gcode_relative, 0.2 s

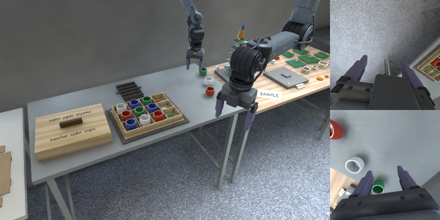R -101 -268 92, 0 0 -100, 35 -94 0, 66. L 415 207 268, 0 0 -100, 0 -100 0, 94. Base. Camera 1028 411 770, -62 -50 -61, -62 78 0

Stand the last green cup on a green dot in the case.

T1 G91 G1 X-47.3 Y4.9 Z-1.4
